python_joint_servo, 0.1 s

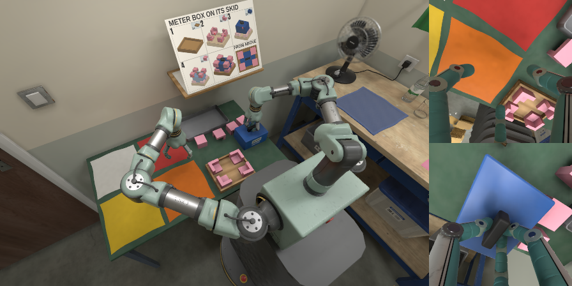R joints 101 35 -109 99 124 -91 89, 513 -173 101, 0 0 -100, 100 0 0, 9, tips 0 -21 145, 2 6 145, -8 7 142. L joints 97 47 -88 98 -124 118 -19, 508 265 179, 0 0 -100, 86 -51 0, 89, tips 0 53 146, 46 -26 147, -45 -26 147. Torso joints 325. Base. Camera -45 387 993, 51 -29 -81, -50 -87 0
right.servo_j([1.765, 0.603, -1.896, 1.727, 2.165, -1.586, 1.552])
right.gripper.move(0.009)
right.move_thumb(0.000, -0.021, 0.145)
right.move_index(0.002, 0.006, 0.145)
right.move_middle(-0.008, 0.007, 0.142)
left.servo_j([1.699, 0.822, -1.541, 1.719, -2.162, 2.064, -0.326])
left.gripper.move(0.089)
left.move_thumb(0.000, 0.053, 0.146)
left.move_index(0.046, -0.026, 0.147)
left.move_middle(-0.045, -0.026, 0.147)
torso.move(0.325)
base.move(0.000, 0.000, 0.000)

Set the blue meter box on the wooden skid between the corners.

right.servo_j([1.767, 0.604, -1.896, 1.729, 2.165, -1.587, 1.554])
right.gripper.move(0.025)
right.move_thumb(0.000, 0.008, 0.128)
right.move_index(-0.027, -0.016, 0.114)
right.move_middle(0.019, -0.011, 0.119)
left.gripper.move(0.090)
left.move_thumb(0.000, 0.052, 0.146)
